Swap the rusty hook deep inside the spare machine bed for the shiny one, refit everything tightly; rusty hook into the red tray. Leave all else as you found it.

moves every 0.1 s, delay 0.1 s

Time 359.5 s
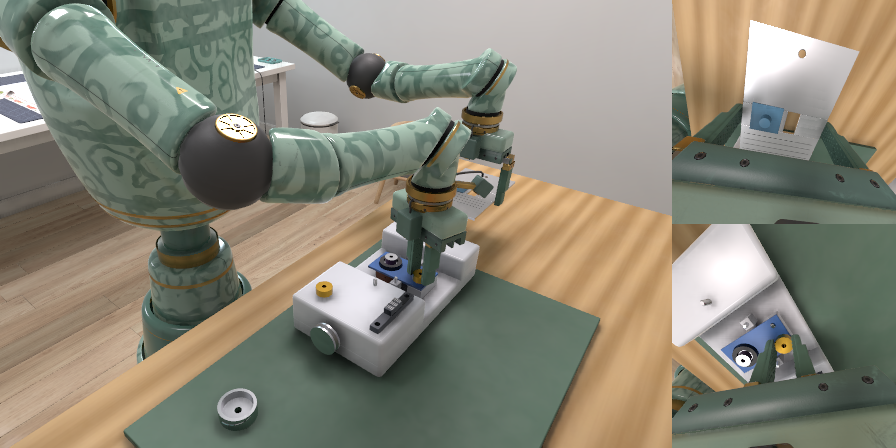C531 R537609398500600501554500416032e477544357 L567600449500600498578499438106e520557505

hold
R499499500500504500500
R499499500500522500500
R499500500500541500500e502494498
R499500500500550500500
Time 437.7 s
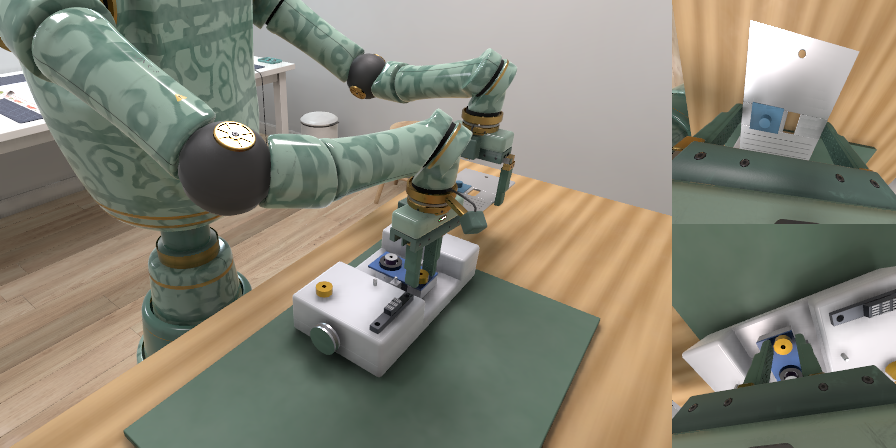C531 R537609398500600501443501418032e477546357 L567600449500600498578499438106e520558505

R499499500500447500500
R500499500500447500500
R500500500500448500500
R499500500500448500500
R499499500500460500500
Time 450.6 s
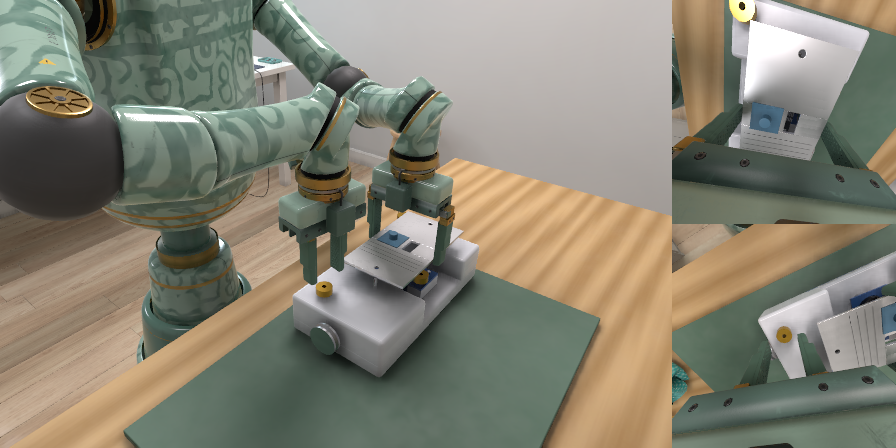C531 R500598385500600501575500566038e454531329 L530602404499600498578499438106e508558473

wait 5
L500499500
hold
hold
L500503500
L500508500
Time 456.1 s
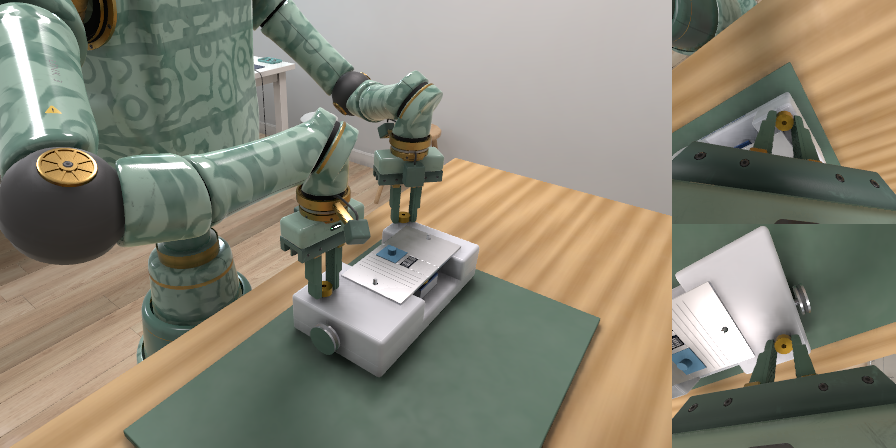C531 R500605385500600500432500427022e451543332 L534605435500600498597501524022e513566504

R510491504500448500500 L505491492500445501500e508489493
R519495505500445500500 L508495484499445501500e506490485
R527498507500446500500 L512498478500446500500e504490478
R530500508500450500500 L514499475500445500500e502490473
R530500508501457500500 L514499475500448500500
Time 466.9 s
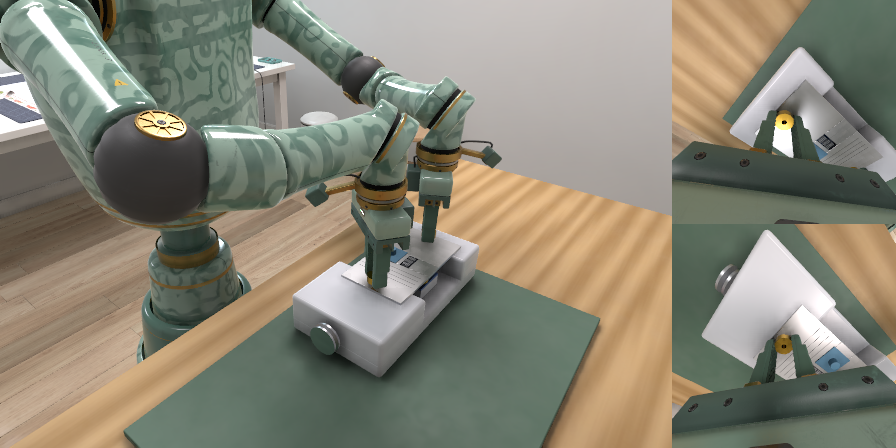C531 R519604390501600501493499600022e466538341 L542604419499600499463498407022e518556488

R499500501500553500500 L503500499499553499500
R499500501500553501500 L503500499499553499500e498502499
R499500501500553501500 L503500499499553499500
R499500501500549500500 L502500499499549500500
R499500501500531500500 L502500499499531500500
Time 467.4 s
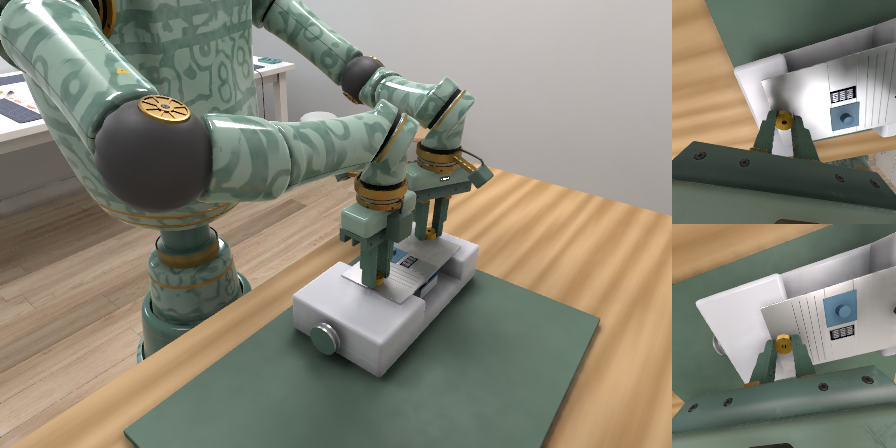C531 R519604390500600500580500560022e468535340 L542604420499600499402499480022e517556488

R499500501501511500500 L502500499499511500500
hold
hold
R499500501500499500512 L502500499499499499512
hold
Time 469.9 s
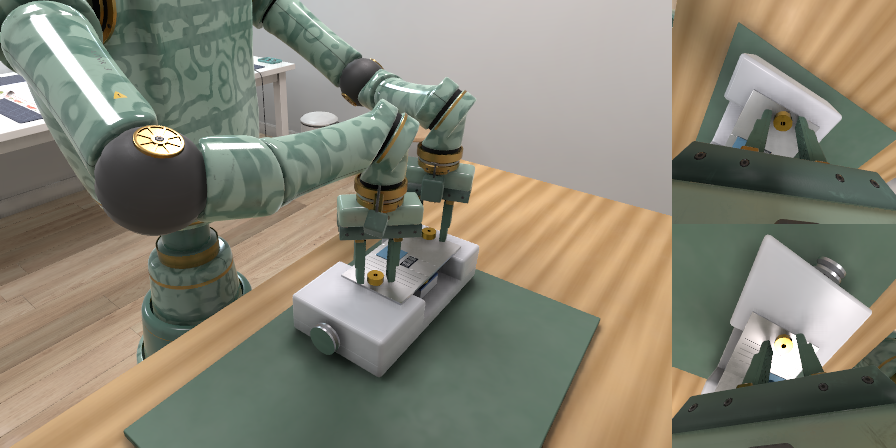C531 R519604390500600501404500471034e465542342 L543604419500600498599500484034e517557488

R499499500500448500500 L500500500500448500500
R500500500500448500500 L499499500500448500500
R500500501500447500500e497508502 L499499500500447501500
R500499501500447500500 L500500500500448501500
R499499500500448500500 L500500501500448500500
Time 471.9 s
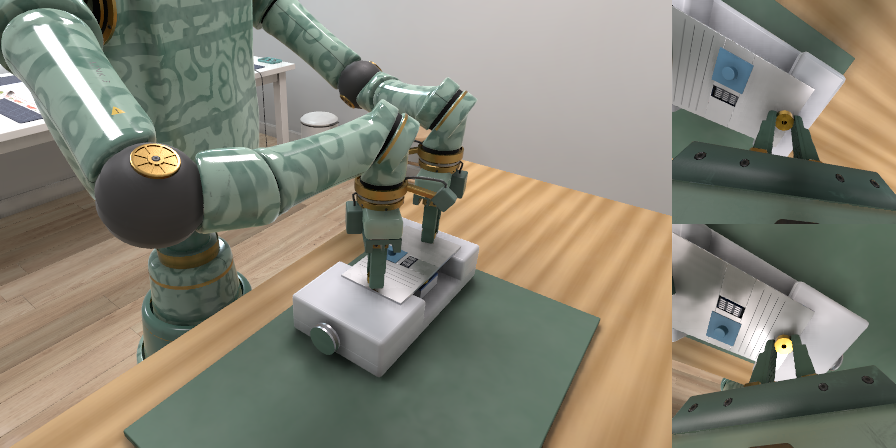C531 R519604390500600501485501401022e464545342 L543604419499600498557502582022e516557487

R499500500500554500500 L500499501500553500500
R499500500500554500500 L500499501500554500500
R499500500500553500500 L501499502500554500500
R499500500500552500500 L501499502500552500500
R499500500500554500500 L501499502500553500500
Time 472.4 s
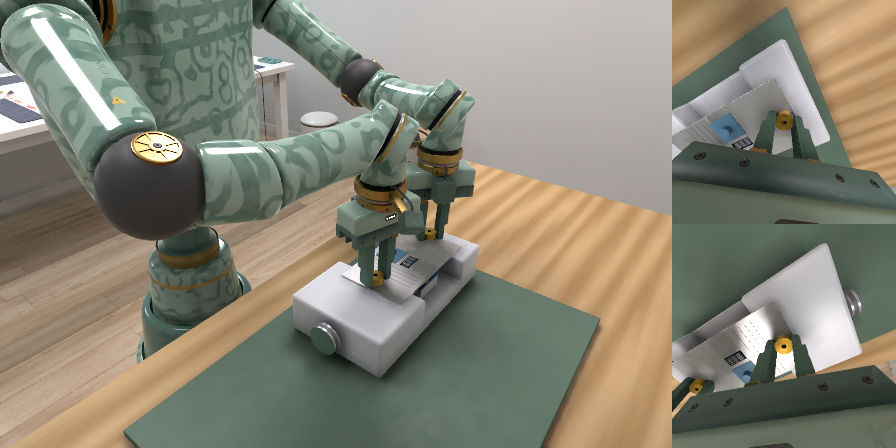C531 R519604390500600501408501460022e465542341 L542604419499600499600500496022e517557487

R499500500500553500500e501499500 L502499502500553500500
R499500500500553500500 L502499502500553500500
R499500500500553500500 L502499502500553500500
R499500500500553500500 L503499502500553499500
R499500500500553500500 L503499501500553499500
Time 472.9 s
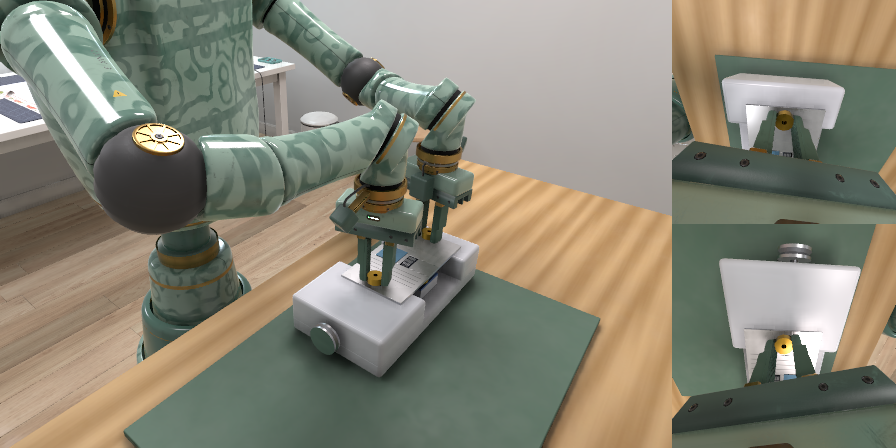C531 R519604390501600501417500555022e466540341 L542604419499600499551499414022e517556488

R499500500500553500500 L503499501499553499500
R499500501500554501500 L503499501499553499500
R499500501500553501500 L503499500499552499500e498501499
R499500501500553500500 L503499500499553499500
R499500501500552500500 L503499500499553499500
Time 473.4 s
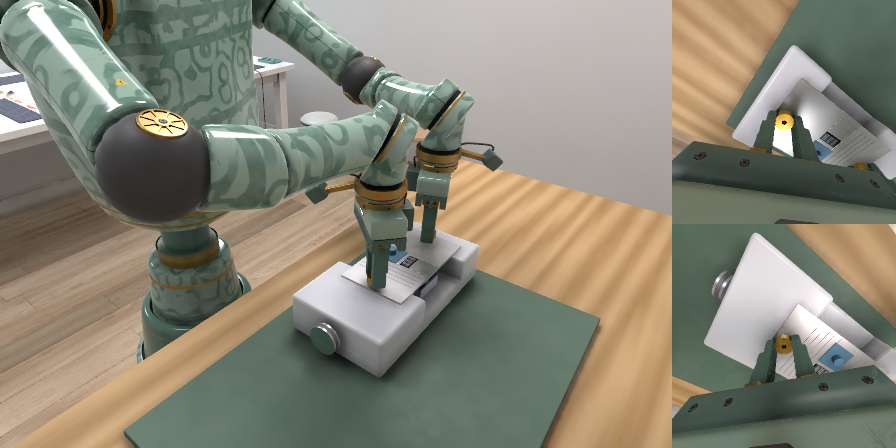C531 R519604390500600500502500600022e467537341 L542604419499600499455498411022e517556488

R499500501500553500500 L503499499499553499500
R499500501501553500500 L503499499499553499500
R499500501501553500500 L503499499499552500500
R499500501501549500500 L502499498499549500500
R499500501501531500500 L502499498499531500500
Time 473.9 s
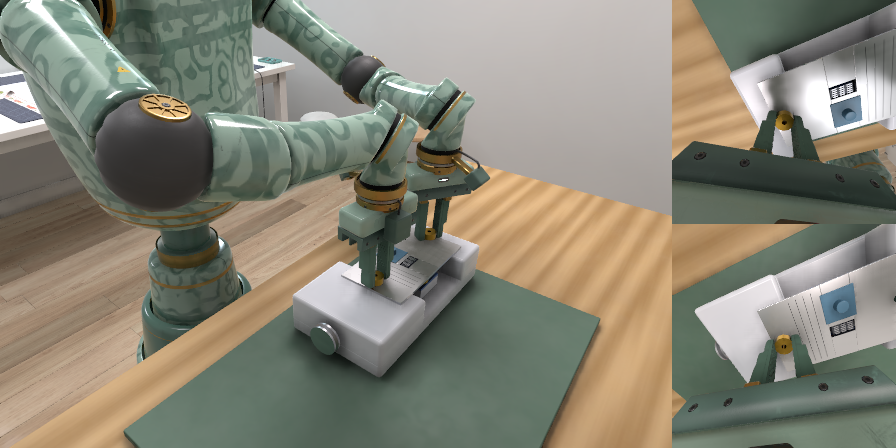C531 R519604390500600500579500561022e467535340 L542604420499600499402499479022e517555488

R499500501501511500500
L501499498499501499500
hold
hold
R499500501501499500512 L501499498499500500512
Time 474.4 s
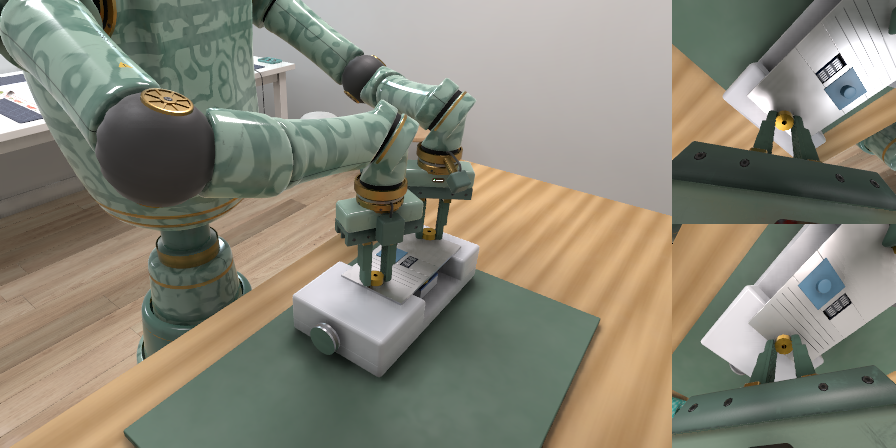C531 R519604390500600500593500536022e468534340 L542604420499600499400499507022e518555488

hold
L501500499
R500500500500500500500
R500500500500496500500 L500500501500496499500
R500499500500478500500 L499500501500478499500
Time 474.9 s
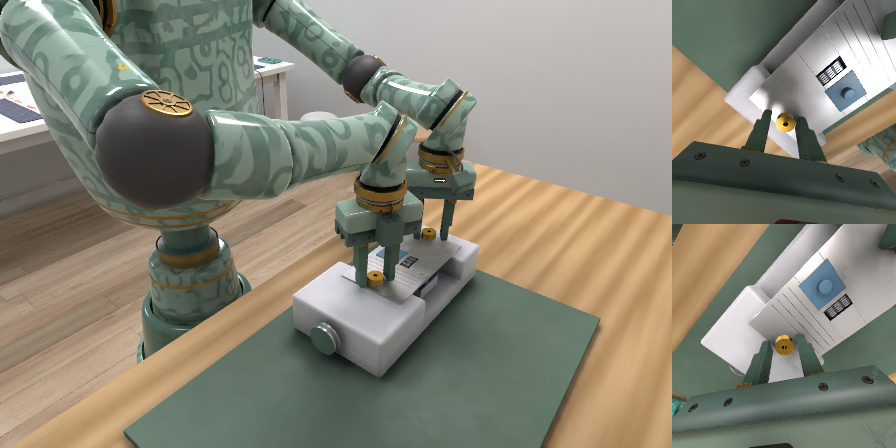C531 R519605390500600501593500537034e468535340 L543604419499600499400499507034e518555488

R500499500500459500500 L499500500500458500500
R499499500500450500500 L499499500500450500500
R499500500500448500500e497508501 L500499500500448500500
R500500500500448500500 L500500500500448500500
R500500501500448500500 L499500500500448500500e498504499
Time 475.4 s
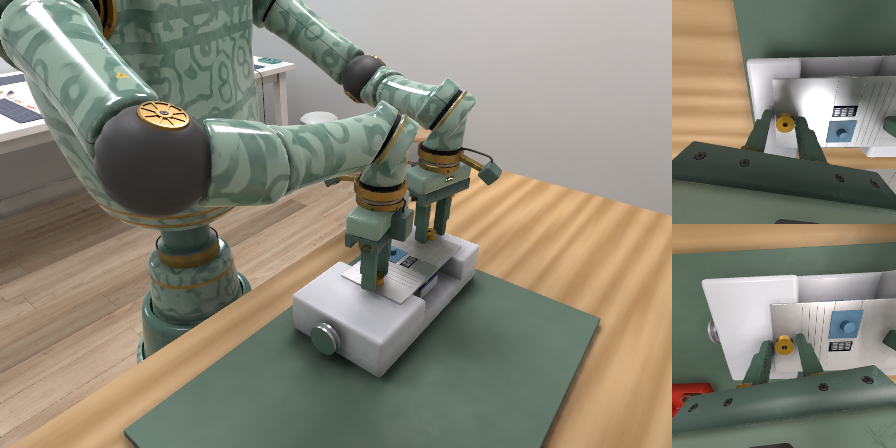C531 R519605390500600501529499596034e466538341 L543604419500600499433499426034e518555488

R500499501500447500500 L499499500500448500500
R499500500500448500500 L500499500500448500500
R500499500500448500500 L500499500500447500500
R500499500500448500500 L499500501500448500500
R499500500500448500500 L499500501500449500500
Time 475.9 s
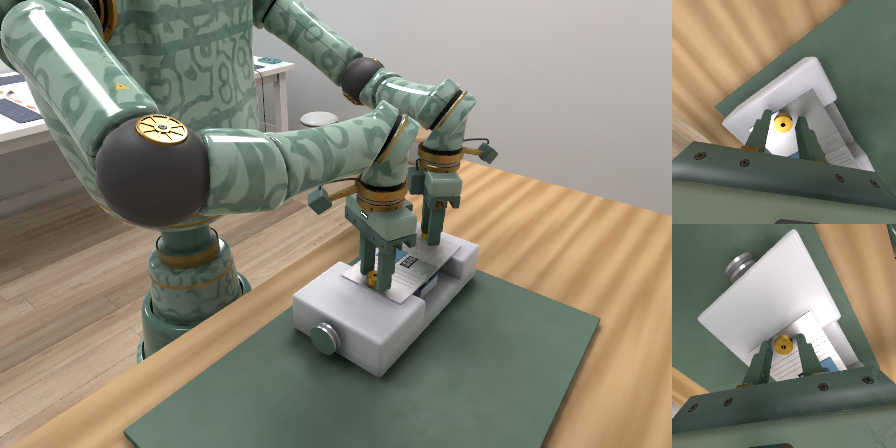C531 R519604390500600501436499577034e466540341 L543604419499600498525499403034e517556488

R499500500500448499500 L500499500500448500500
R500500500500449499500 L500499500500448500500
R500500500500448500500 L500499500500448500500
R500499501500448500500 L499500500500448500500e497503498
R500499500500448500500 L499500500500448500500
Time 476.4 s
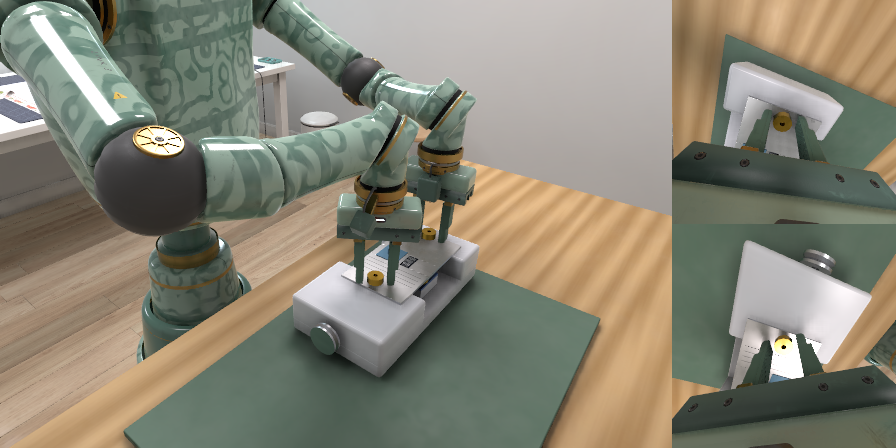C531 R519605390500600501401500489034e465542341 L543604419500600498594500467034e517557488

R499500500500448500500 L500500500500448500500
R499500500500448500500 L500500501500448500500
R500500500500449499500 L499500501500449500500
R500500501500449499500 L499499501500449501500
R499499500500448500500 L499499500500448501500
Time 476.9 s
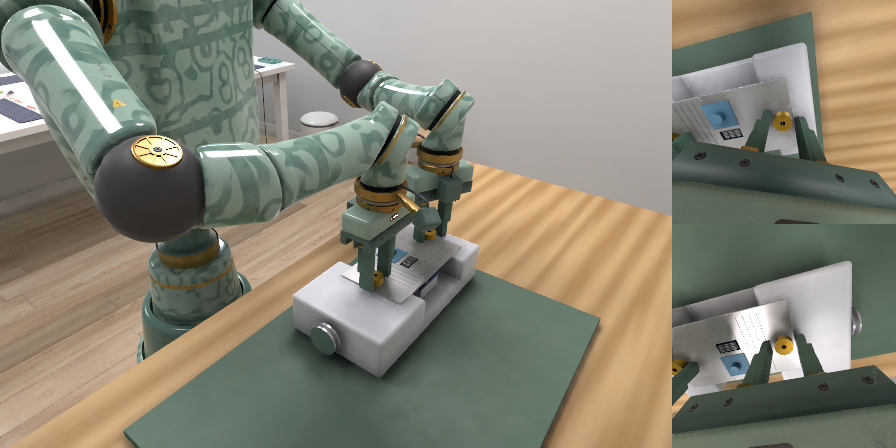C531 R519605390500600501453501412034e464544342 L543604419500600498580501560034e516557488

R499499500500448500500e498507503 L500500500500448500500
R500500500500447500500 L500500500500447500500
R500500501500451500500 L499499500500451500500
R499499501500469500500 L499499500500469500500
hold
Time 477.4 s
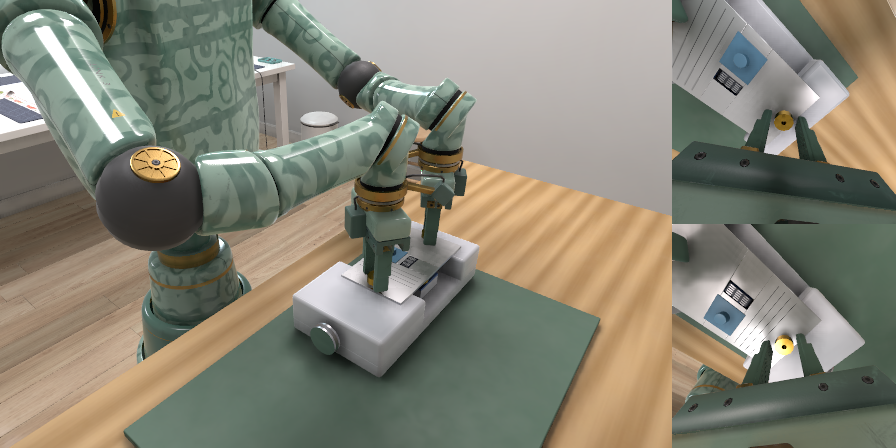C531 R518605390500600501536501407034e463547343 L543604419500600498508502600034e516558487

R500500500 L500499500500499500500
R500500500500500500477 L500499500500500500477
hold
hold
hold
R499499501500504500500 L500500500500504500500
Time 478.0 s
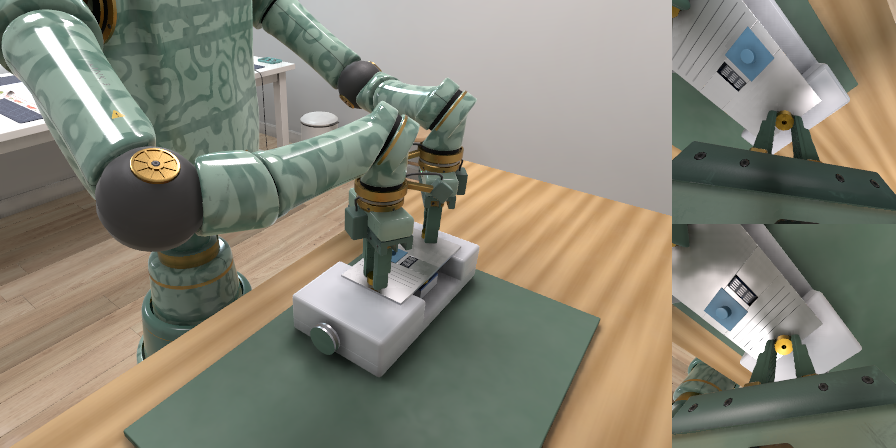C531 R519605390500600501537501407022e463547343 L543604419500600498507502600022e516558487

R499499501500523500500 L500500500500523500500
R499499501500543500500 L500500500500543500500
R499499501500553500500 L500500501500552500500
R499499501500556500500 L500500501500555500500
R499499501500555500500 L500500501500555500500
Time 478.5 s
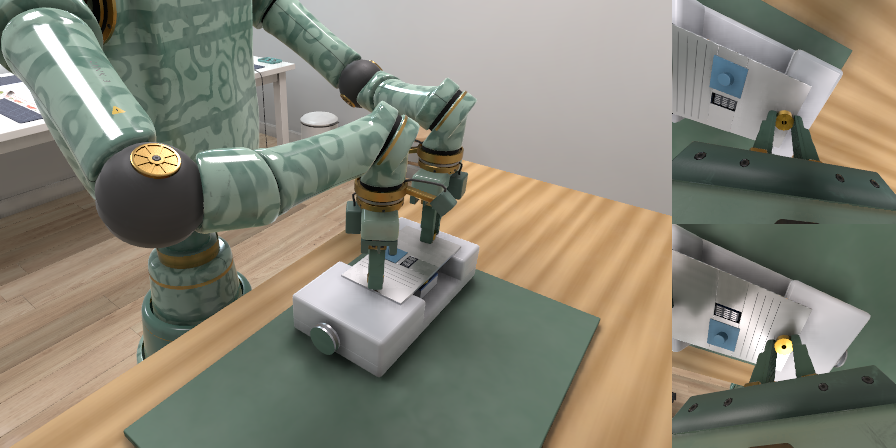C531 R519605390500600501474501403022e464545342 L543604419500600498565501576022e516557487

R499499500500555500500 L500500501500555500500
R499499500500555500500 L500500501500554500500e499502500
R499499500500555500500 L501500502500554500500
R499499500500555500500 L501500502500554500500
R499499500500554500500 L502500502500554500500
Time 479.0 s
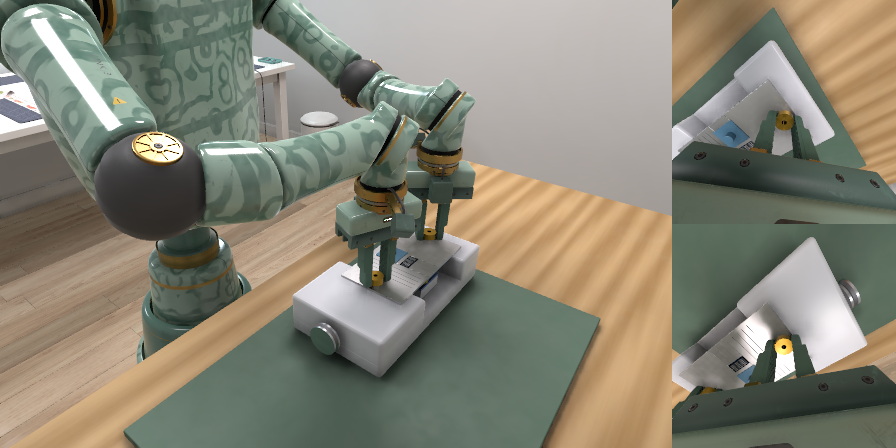C531 R519605390500600501404500472022e465542341 L542604419499600498599500483022e516557487

R499499500500555500500 L502500502500554500500
R499499500500555500500 L502500502500555499500
R499499500500555500500 L503500502500555499500
R499499500500556500500 L503500501500555499500
R499500500500555500500e501498500 L503500501499554499500
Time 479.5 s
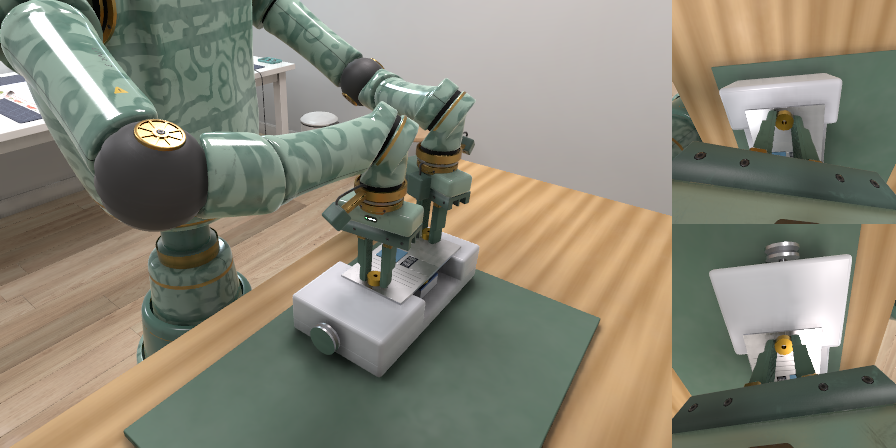C531 R519605390500600501426500568022e466540341 L542604419499600499537499407022e517556488

R499500501500555500500 L503500501499554499500
R499500501500555500500 L503500500500554499500
R499500501500555500500 L503500500499555499500
R499500501500555500500 L503500500499554499500
R499500501500555500500 L503500499499554499500
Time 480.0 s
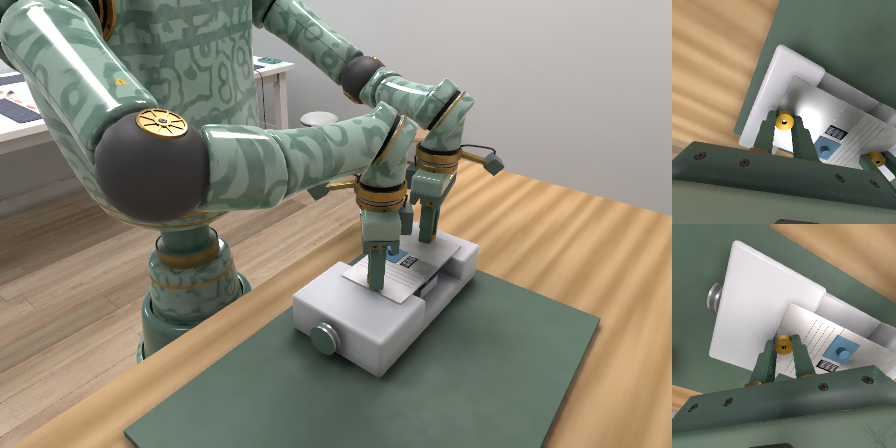C531 R519605390501600500510500599022e466538341 L542605419499600499447498415022e518556488

R499500501500555500500 L503500499499555499500
R499500501501553500500 L503500499499553499500e498502499
R499500501501541500500 L502500499499541500500
R499500501501529500500 L502500498499529500500
R499500501500521500500 L502500498499520499500
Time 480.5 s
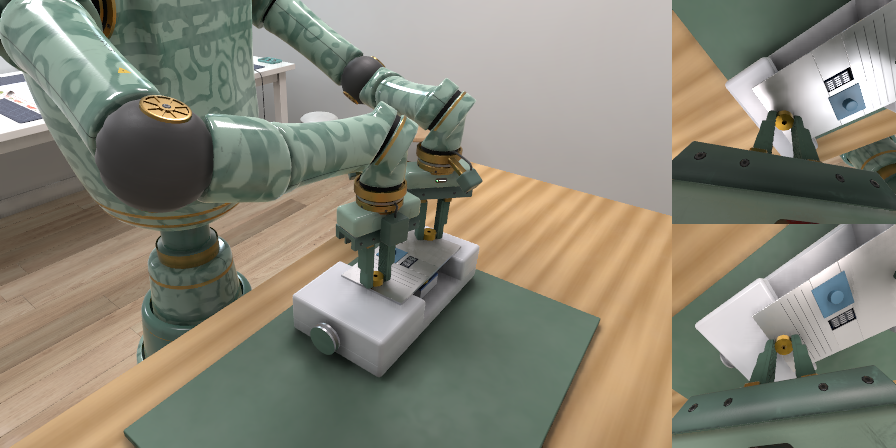C531 R519605390501600500588499547022e467535340 L542605420499600499400499497022e517556488

R499499501500517501500 L502500499499515499500
R499499501501510501500 L501500499499509499500
hold
hold
R499500500500502500512 L501500499499501500512
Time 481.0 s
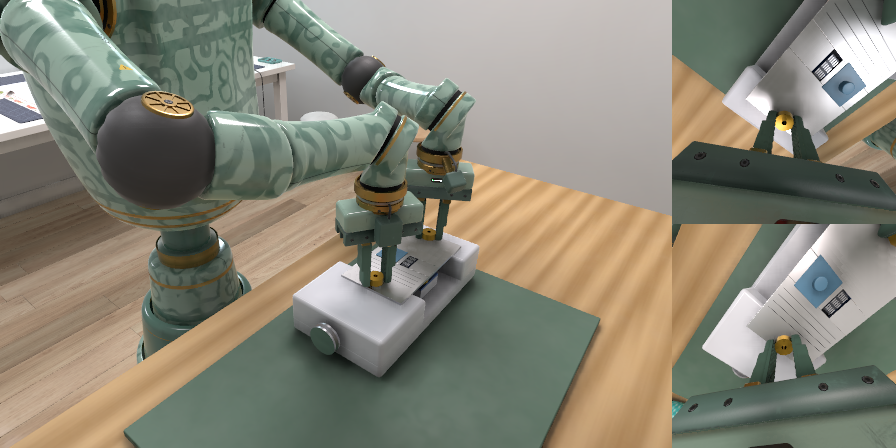C531 R519605390500600500595500530022e468535340 L543605420499600499401500515022e518556488

hold
R500499500
R500499500
R500498500 L500498500
R499488500 L500488500
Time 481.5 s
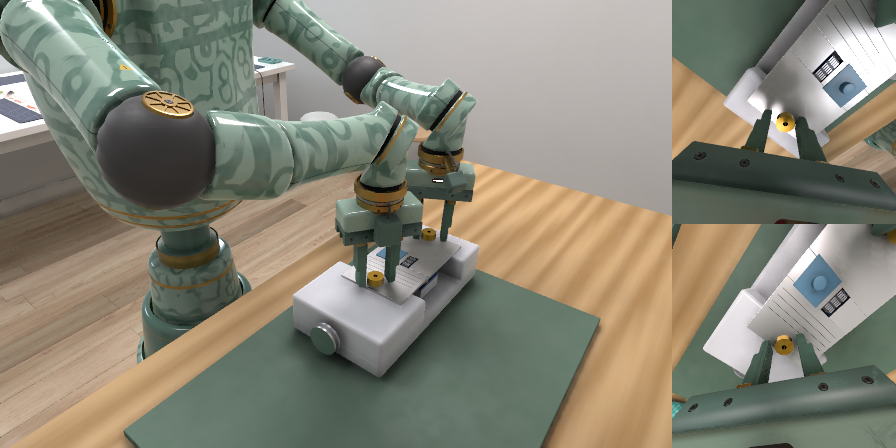C531 R519605390500600500596500528034e468535340 L543605419499600498401500516034e518556488

R497477500 L500477502
R489473498 L499471511
R479472496 L499471521
R468473493 L499473533
R462475492 L499474540
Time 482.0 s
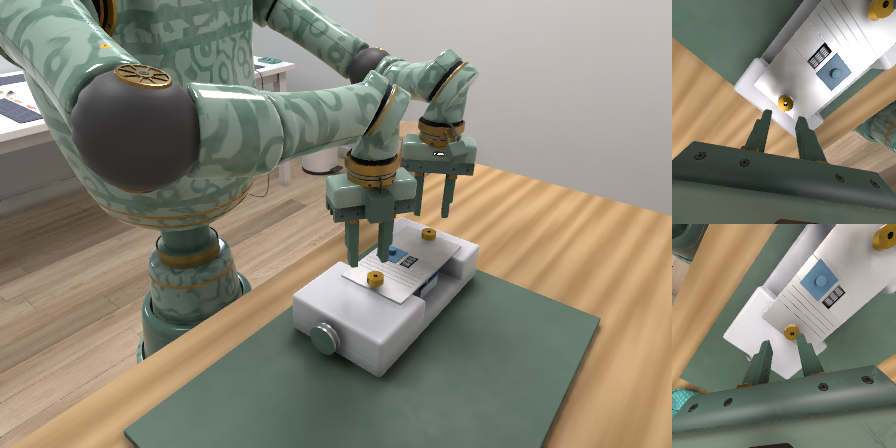C531 R512592389501600500596499528034e463526334 L543592425500600498401500516034e523551498

R467480493 L499480535
R476486495 L499487525
R487494497 L500493513501500500500
hold
hold
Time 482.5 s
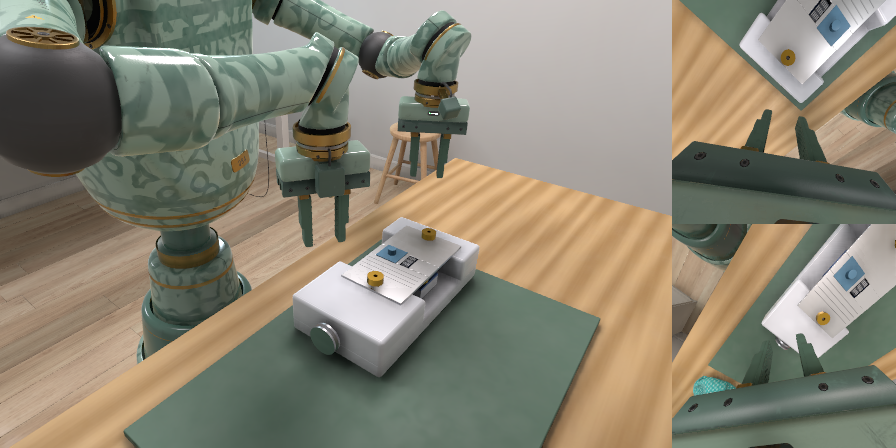C531 R499585386501600500596499528034e456522328 L543584439500600498401500516034e526547509

R500499501
hold
hold
hold
hold
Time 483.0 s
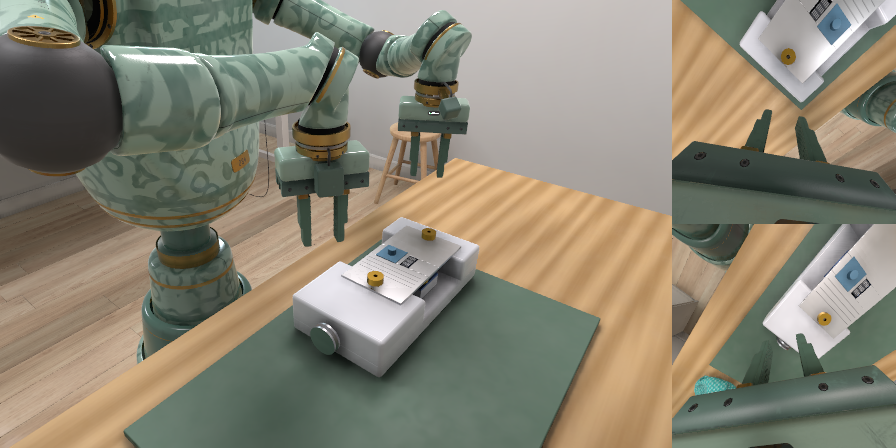C531 R499585386500600500596500528034e456521328 L543584439500600499401500516034e526547509

hold
hold
hold
hold
hold
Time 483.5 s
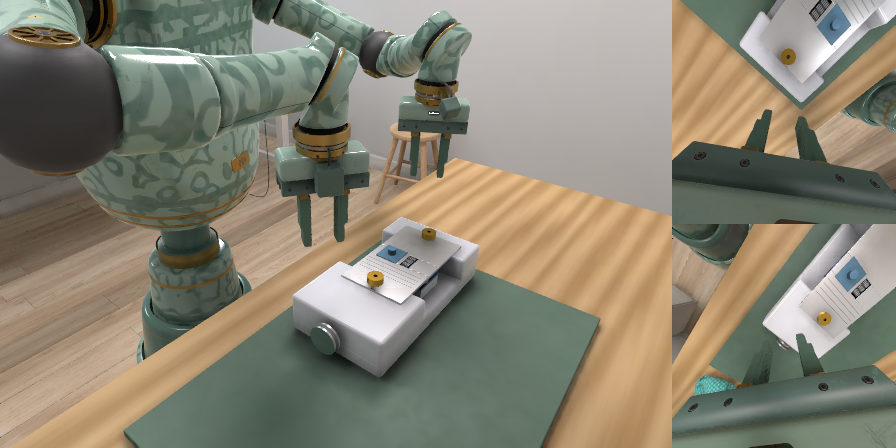C531 R499585386500600500596500528034e456521328 L543584439500600498401500516034e526547509

done
